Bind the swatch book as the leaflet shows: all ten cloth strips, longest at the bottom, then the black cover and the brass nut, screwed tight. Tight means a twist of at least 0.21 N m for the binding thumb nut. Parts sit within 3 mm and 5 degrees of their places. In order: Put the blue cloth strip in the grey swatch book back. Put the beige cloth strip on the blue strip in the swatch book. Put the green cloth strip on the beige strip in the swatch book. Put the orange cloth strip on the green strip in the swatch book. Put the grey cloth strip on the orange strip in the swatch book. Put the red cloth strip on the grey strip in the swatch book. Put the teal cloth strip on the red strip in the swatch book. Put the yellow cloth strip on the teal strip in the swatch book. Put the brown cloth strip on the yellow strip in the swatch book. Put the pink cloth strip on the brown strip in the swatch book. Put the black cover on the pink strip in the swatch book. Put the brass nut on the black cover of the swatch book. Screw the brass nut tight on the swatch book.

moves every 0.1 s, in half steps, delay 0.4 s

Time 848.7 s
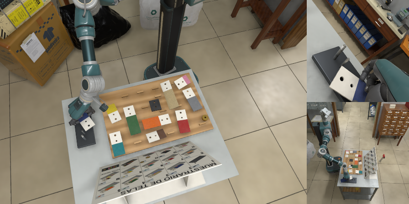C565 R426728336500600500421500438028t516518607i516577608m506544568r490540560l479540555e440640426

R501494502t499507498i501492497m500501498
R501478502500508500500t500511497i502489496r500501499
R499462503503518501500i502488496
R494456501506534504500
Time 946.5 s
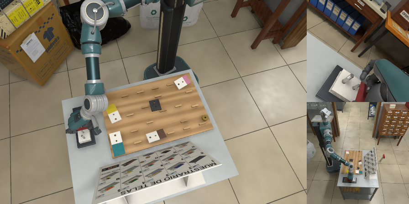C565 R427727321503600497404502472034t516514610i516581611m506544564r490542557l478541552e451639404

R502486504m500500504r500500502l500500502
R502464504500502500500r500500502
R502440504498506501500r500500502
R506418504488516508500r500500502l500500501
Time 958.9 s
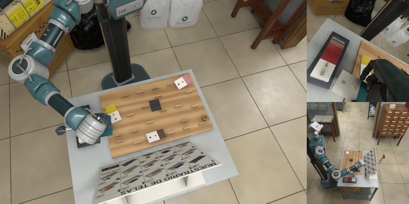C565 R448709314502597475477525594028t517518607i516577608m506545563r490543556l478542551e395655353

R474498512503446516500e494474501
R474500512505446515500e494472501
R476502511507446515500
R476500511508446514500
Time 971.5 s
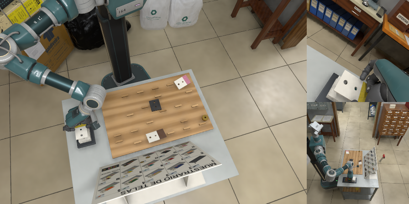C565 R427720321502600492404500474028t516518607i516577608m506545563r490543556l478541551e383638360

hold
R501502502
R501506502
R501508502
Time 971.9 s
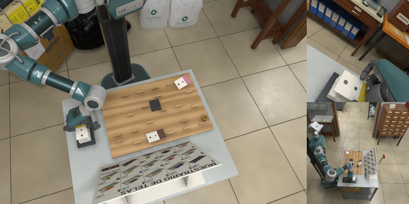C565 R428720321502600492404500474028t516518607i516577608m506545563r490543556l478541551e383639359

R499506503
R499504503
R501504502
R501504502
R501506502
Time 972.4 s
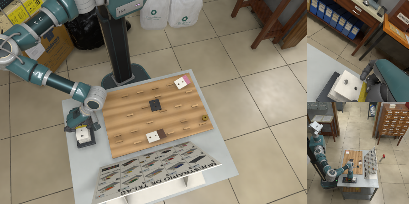C565 R428722321502600493404500473028t516518607i516577608m506545563r490543556l478541551e383639359

R500516504
R500524504
R501518502
hold
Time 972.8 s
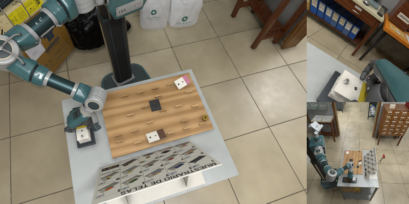C565 R428723321502600492404500474028t516518607i516577608m506545563r490543556l478541551e384639359

hold
hold
Rt500506499i501494499
R501496502t501500500i500499500
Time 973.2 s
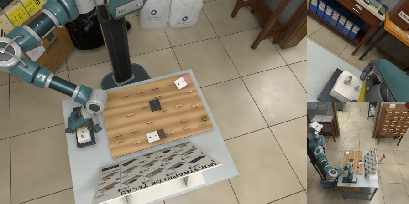C565 R427727321502600493404500474028t516518607i516577608m506545563r490543556l478541551e385641358

R501492502t500499500i500501500
R502486504t499498501i499502501
R502466504t499497501i499503502
R503444503496504500500t499495504i499503504m500499505r500498503l500499504
R515430504486516498500m500498507r500497504l500499503
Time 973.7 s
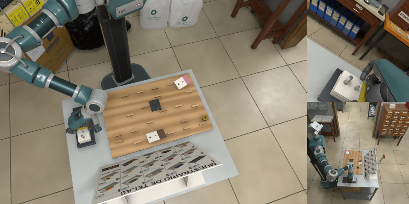C565 R427727321502600492404500474029t517518607i516577608m506545563r490543556l478541551e385640358

R533428505473526494500m500498507r500498506l501498506e510482493
R555448506467532491500m500500506l500500503e533486476
R574472504465534485500m500501504l500500503e552494465
R582488502467536480500m500501503r500500502
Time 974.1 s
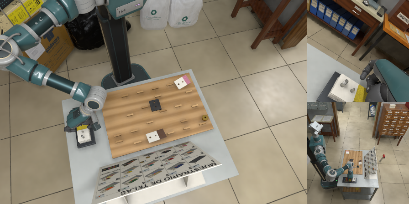C565 R428718321502599490403500476034t516513610i515581611m506544566r490541558l478541553e383638360

R585492503471536476500r500500502l501500502
R589496502481538471500r500500502
R594498499487538466500r500500502
R599500497495538465500l500499501
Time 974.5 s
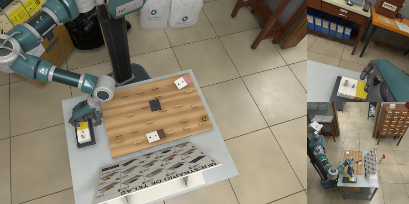C565 R441708321505594465400505500035t516512611i515581612m506543573r490540563l478540557e393636353

R600500499502540466500e563504478
R600500499507540466500
R601500496509538467500
R599504495519538474500
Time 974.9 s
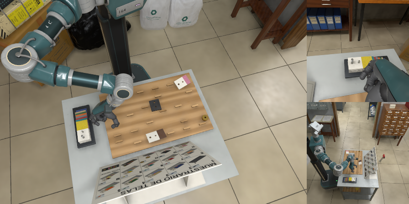C565 R461708320512586451408528527035t516512611i515581612m506544574r490540566l479540559e407639347

R597506496527540481500
R592514496531540490500
R583526495534538498500
R566548496532536503500
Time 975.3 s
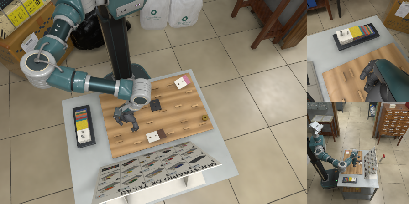C565 R486708318517587454432545559035t516512611i515581612m506544574r490540566l478539560e422641343

R549566496526534504500
R525568497517524503500
R509554500507514501500
R501530502
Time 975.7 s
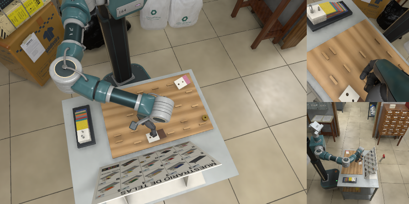C565 R503713317510595470453531583035t516512611i515581612m506544574r490540566l478539560e444648343

hold
hold
hold
R505514502501500497500
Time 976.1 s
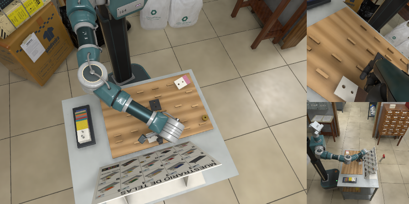C565 R508726317503598481466519592035t516512611i515581612m506544574r490540566l478539560e453655346

R507530501
R505532502501500497500
R503522503
R502512504
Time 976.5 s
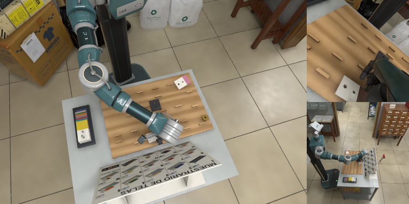C565 R508728317504598480466520592035t516512611i515581612m506544574r490540566l478539560e453656347

hold
hold
hold
Ri500501500
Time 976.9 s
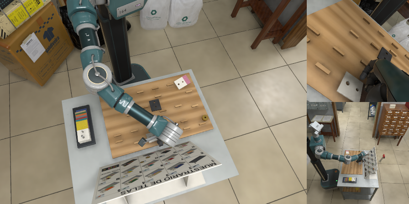C565 R509733317506598481467520592035t516512611i515581612m506544574r490540566l478539560e456659348

R499500503
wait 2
R499506503t501505495i501496496
R499510503
Ri501495497
Rt500499500i500501500
Rt499501500i500498500m500500499r500500499l501500499
Rt499503500i500497500m500500497r500500497l501500497
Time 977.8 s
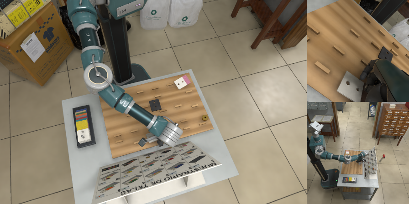C565 R509734317505598481467520592031t516515609i516579609m506544574r490540566l478539560e456659348

R499492503
R499486503t501505499i501495499m500500497r500500497l500500497
R501478502i501495498m500500497r500500497
R502470504t501506499i501494498m500500497r500500497l500501498
R502468504t500506499i501493498m500500497r500500497l501501498
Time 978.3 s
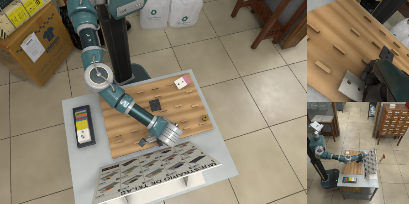C565 R509735317505598481467520592029t516517607i516577608m506544572r490540564l479539558e456659348

R499472503m500500497l501501498
R499484503m500500497r500501498l500501498
hold
R502498504m500501497r500501498l500501498
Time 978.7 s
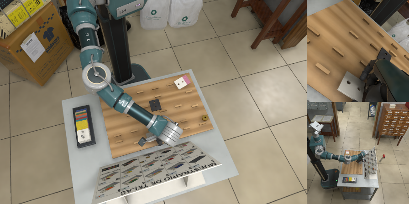C565 R509730317506598481467520592028t517518607i516577608m506544568r490540560l479540555e454656347

Rt500505499i500496499r500501498
Ri500498500
Rt500499501i500497502m500499511r500499509l500498508
Rt501501501i500497502
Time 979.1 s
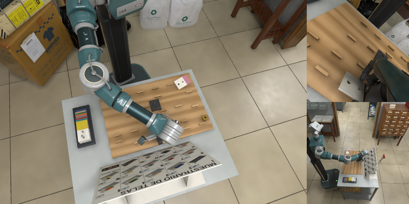C565 R509727316506598481467520592021t516522606i517571606m506544565r490541558l479541553e454656346

Ri500499501m500500506r500500505l500499504
Rt500493500i499509500m500500502r500500502l500500502
R501496502t498487504i498514504
Ri498512504
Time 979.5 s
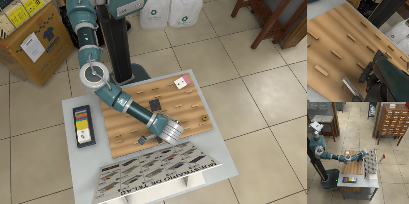C565 R509727317506598481467520592016t516524606i517568607m506543570r490540562l479540556e454656346

R500496504
hold
hold
R501498502
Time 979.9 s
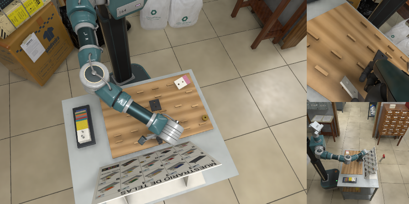C565 R509727316506598481467520592030t516516609i516578611m506543574r490540566l478539560e454655346

hold
hold
R501500502503504503500
R502504499511510504500
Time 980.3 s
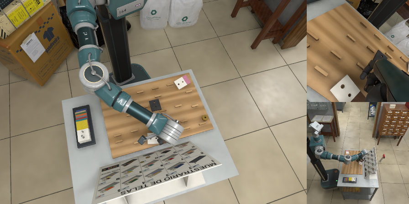C565 R509726317506598481467520592035t515513611i515581612m506543574r490540566l478539560e453655346

R501506497516514506500
R503506497519516507500
R503506497519516507500
R501504502513512505500
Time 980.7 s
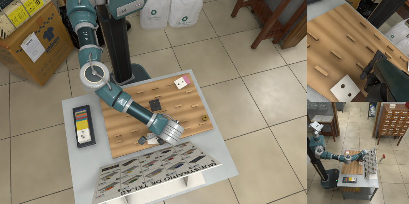C565 R509726316504598483468517593035t515513611i515581612m506543574r490540566l478539560e457656347

hold
hold
hold
hold
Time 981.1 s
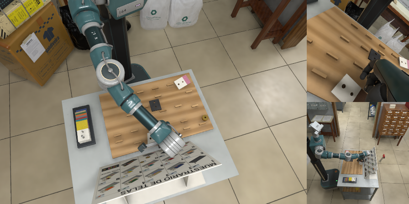C565 R510728315499600497479503598035t515513611i515581612m506543574r490540566l478539560e474659355

R499484507
R498470510
R493466510
R495472509
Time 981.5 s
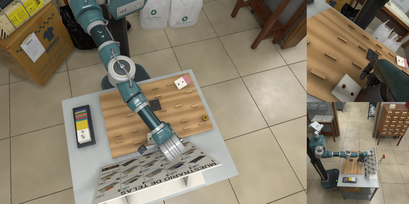C565 R509729315498600498480502598035t515513611i515581612m506543574r490540566l478539560e475659356

R500484509
R501494506
hold
hold
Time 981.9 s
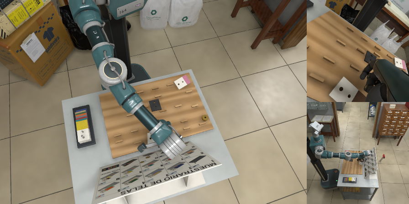C565 R509723316498600497480502598035t515513611i515581612m506543574r490540566l478539560e466656351

R498498505
hold
R503506503
R510516498
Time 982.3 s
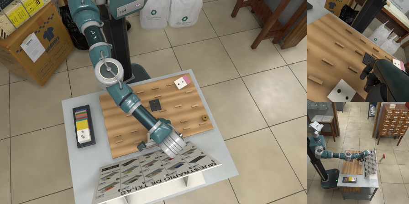C565 R509722316498600498480502598035t515513611i515581612m506543574r490540566l478539560e466656350

R513520499500500500500e594514552
R507512506e580512550
R500502509500500500500e537504527
hold
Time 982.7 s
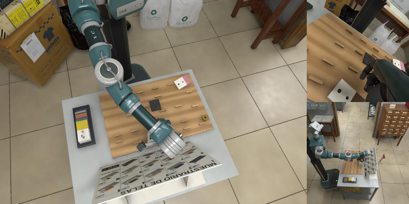C565 R509723315498600498480502598035t515513611i515581612m506543574r490540566l478539560e471657353

hold
hold
hold
R500496509
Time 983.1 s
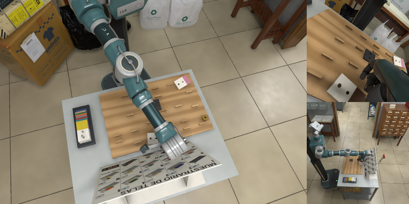C565 R511726315499600498480502598035t515513611i515581612m506543574r490540566l478539560e481658359

hold
hold
R497496508
hold
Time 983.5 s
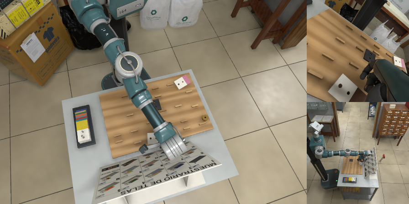C565 R511726315498600498480502598035t515513611i515581612m506543574r490540566l478539560e482658360

hold
R498494505e443496462
R495484509e404490438
R490480511e424488458
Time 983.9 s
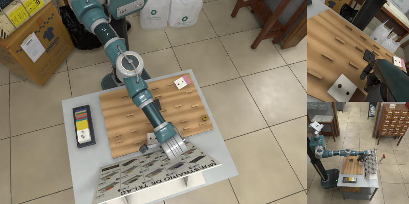C565 R511726315498600498480502598035t515513611i515581612m506543574r490540566l478539560e483658361

R494478511e464490483
R500476511e481488493
R500476509
R496486506
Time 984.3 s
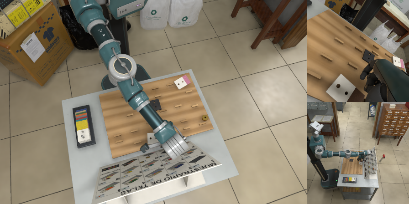C565 R511724316498600498480502598035t515513611i515581612m506543574r490540566l478539560e469656352

hold
hold
R500498504
hold
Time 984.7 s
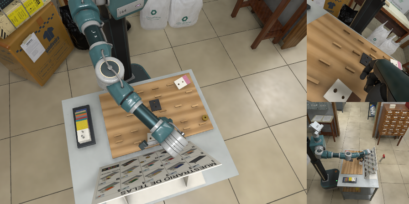C565 R511719317498600498480502598035t515513611i515581612m506543574r490540566l478539560e465654350

hold
R499498503
R500500500
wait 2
R498498505
